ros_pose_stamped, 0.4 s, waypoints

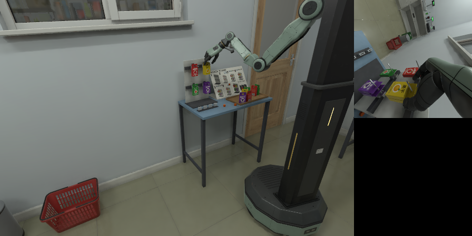R 654 388 379, 59 15 -79, -24 97 0, 40, tips 20 16 149, 19 97 150, 8 53 90, -14 48 80. Base. Camera -875 985 622, 89 -16 -43, -21 -98 -8
pose: {position: {x: 0.6543, y: 0.3882, z: 0.3792}, orientation: {x: -0.113, y: 0.940, z: 0.040, w: 0.318}}
gripper: {position: 0.0396}
thumb: {thumb_x: 0.0195, thumb_y: 0.0165, thumb_z: 0.1490}
index: {index_x: 0.0193, index_y: 0.0975, index_z: 0.1501}
middle: {middle_x: 0.0081, middle_y: 0.0528, middle_z: 0.0898}
ring: {ring_x: -0.0137, ring_y: 0.0484, ring_z: 0.0798}
base: {forward: 0.0000, left: 0.0000, turn_left: 0.000}

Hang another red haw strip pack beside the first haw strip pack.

pose: {position: {x: 0.5995, y: 0.3254, z: 0.3949}, orientation: {x: 0.055, y: 0.960, z: 0.049, w: 0.270}}
gripper: {position: 0.0176}
thumb: {thumb_x: 0.0194, thumb_y: 0.0320, thumb_z: 0.1490}
index: {index_x: 0.0203, index_y: 0.0797, index_z: 0.1502}
middle: {middle_x: 0.0081, middle_y: 0.0528, middle_z: 0.0900}
ring: {ring_x: -0.0137, ring_y: 0.0486, ring_z: 0.0796}
